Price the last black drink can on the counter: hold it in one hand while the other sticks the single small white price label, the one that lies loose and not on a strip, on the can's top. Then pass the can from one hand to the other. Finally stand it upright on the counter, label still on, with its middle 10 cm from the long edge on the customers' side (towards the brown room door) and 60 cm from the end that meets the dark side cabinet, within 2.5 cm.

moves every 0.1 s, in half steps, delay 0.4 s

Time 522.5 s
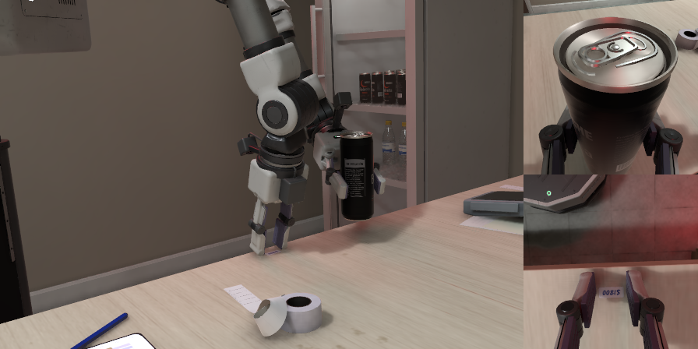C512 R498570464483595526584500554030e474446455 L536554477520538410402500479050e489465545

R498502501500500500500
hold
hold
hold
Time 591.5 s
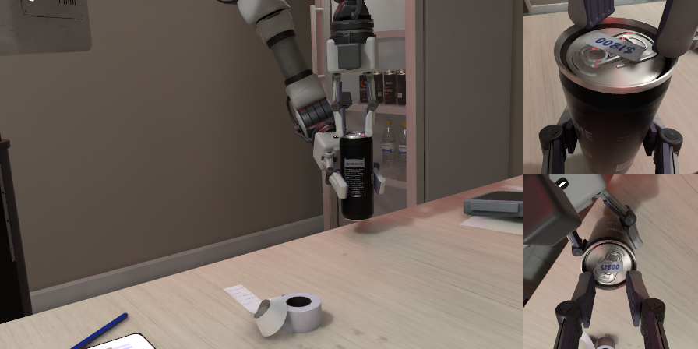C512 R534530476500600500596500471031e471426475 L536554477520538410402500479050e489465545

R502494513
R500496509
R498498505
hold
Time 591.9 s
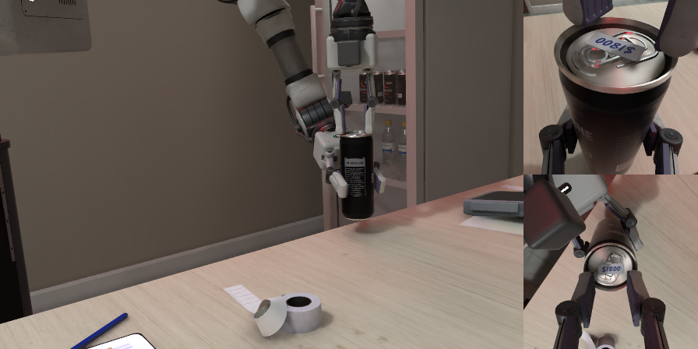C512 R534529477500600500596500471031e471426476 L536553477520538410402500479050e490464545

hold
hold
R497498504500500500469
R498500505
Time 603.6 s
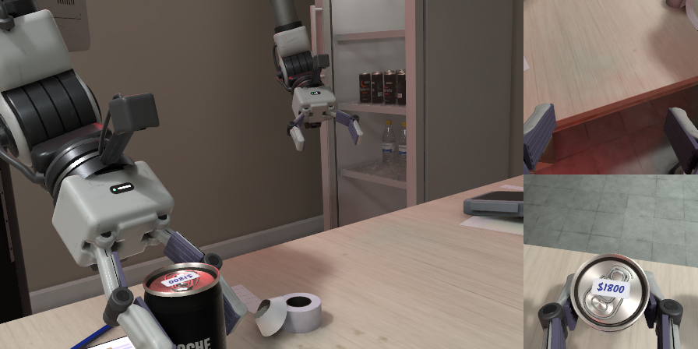C512 R484545341555562444428500430051e425436383 L529542508517557420402501479096e495435558

hold
hold
hold
R499496503500500500500
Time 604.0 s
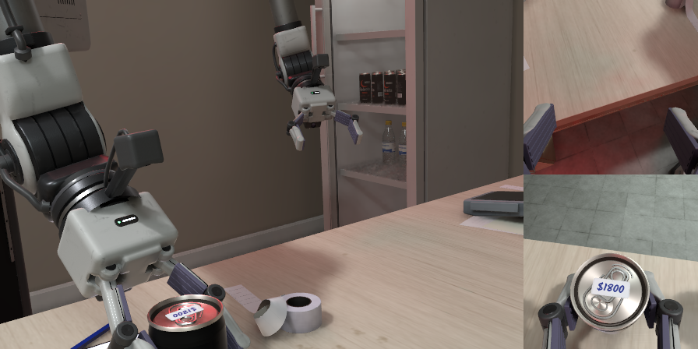C512 R484549341555562443428500430051e430441385 L529541509517557420402501479096e495435558

hold
hold
hold
hold
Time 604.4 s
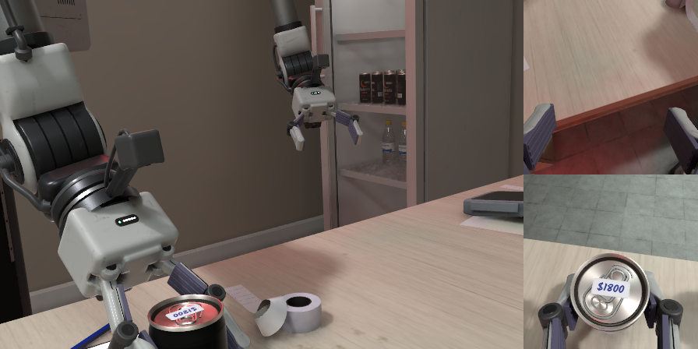C512 R484549341555562443428500430051e430441385 L529541509517557420402501479096e495435558

hold
hold
hold
R499496503500500500540
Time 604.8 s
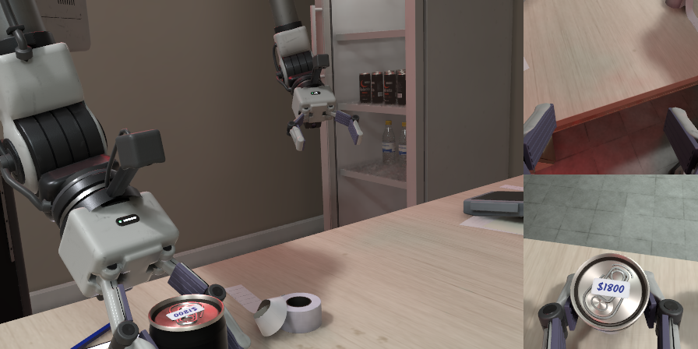C512 R484549341555562443428500430051e430441385 L529541508517557420402501479096e495435558

R499496503500500500540
R499496503500500500540
R496496502500500500534
hold
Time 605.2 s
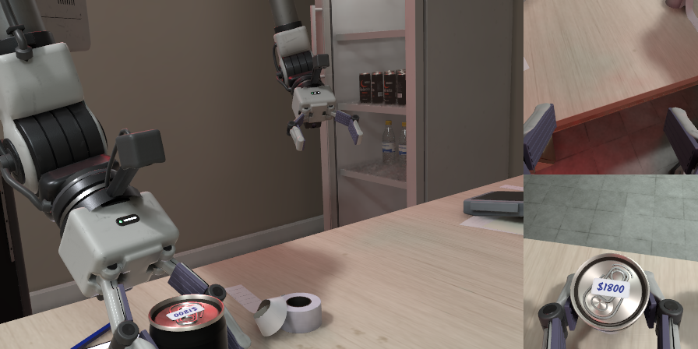C512 R484549341555562443428500430051e430441385 L529541508517557420402501479096e495435558

hold
R499498503
hold
hold
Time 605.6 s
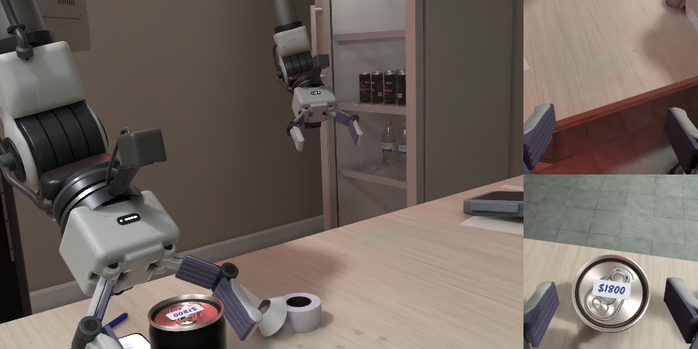C512 R484549342554562444428500430096e430441385 L529541509517557420402501479096e495435558

R491494509
R480490519501500497500
R462482536
R448470554502500499500
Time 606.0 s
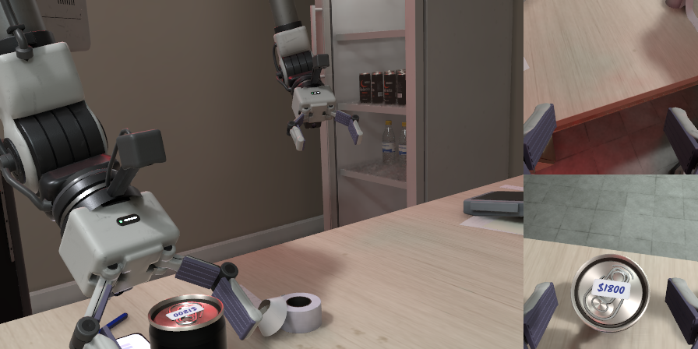C512 R484549342554562444428500430096e430441385 L529541508517557420402501479096e495435558

R445450565505500506500
R449428569510500511500
R459416567516500515500
R468412562519500515500
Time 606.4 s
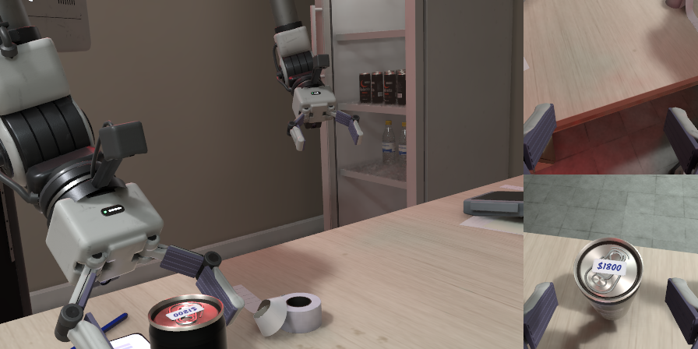C512 R479547346555562444428501430096e427439383 L529542508517557420402501479096e495435558

R478426551516500515500
R485446538512500512500
R493470521
hold
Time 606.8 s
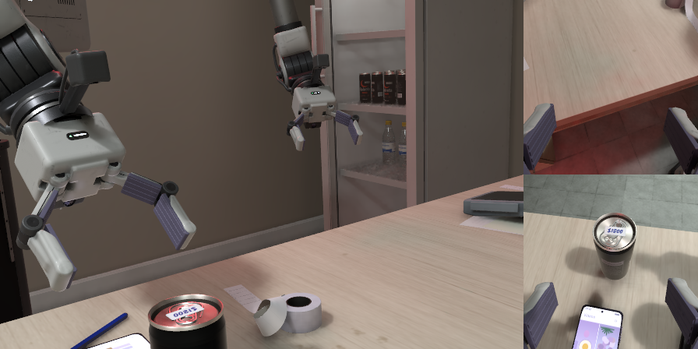C512 R470534359550570448428500431096e407429376 L529541509517557420402501479096e495435558

hold
R496496502
hold
hold
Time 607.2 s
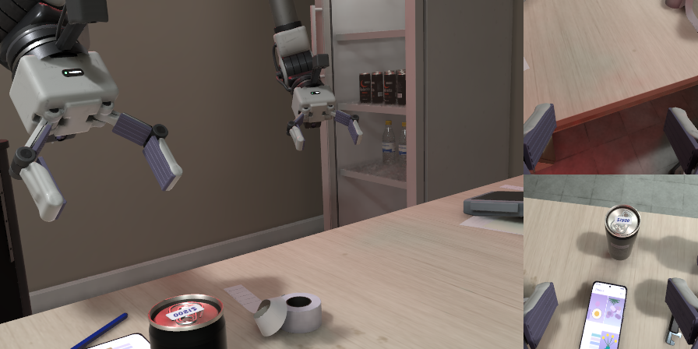C512 R468525365545576454428500431096e392427373 L529541509517557420402501479096e495435558

hold
R498496501
hold
hold
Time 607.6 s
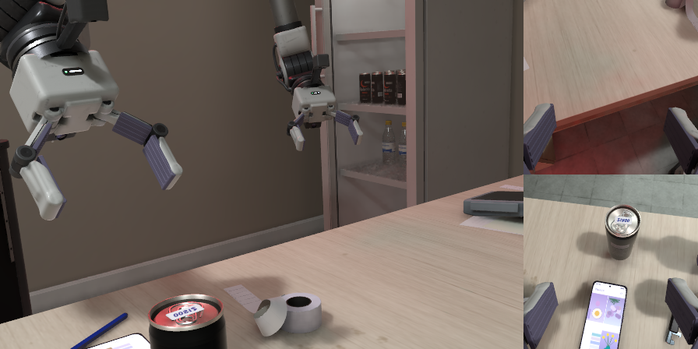C512 R468525365545576454428500431096e391427373 L529541508517557420402501479096e495435558

hold
hold
hold
hold
hold
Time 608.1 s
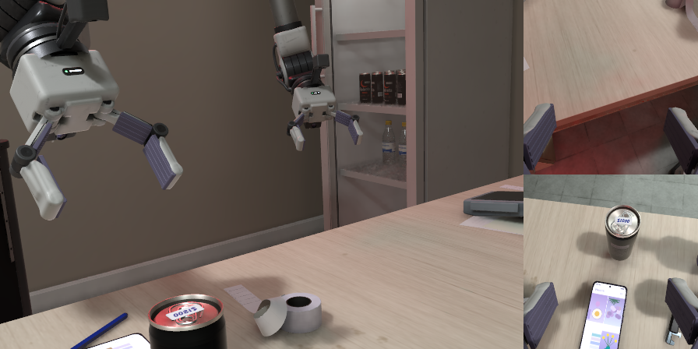C512 R468525365545576454428500431096e391427373 L529541508517557420402501479096e495435558

hold
hold
hold
hold
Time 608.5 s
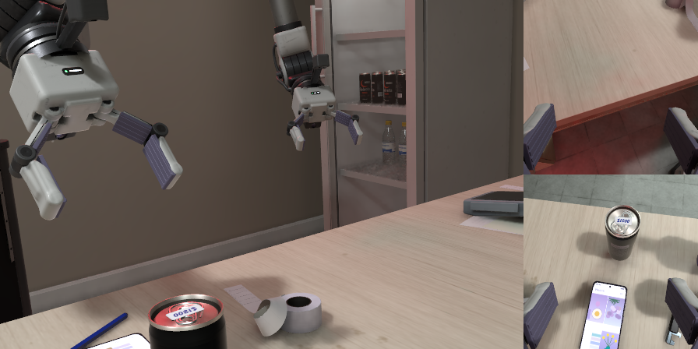C512 R468525365545576454428500431096e391427373 L529541508517557420402501479096e495435558

done
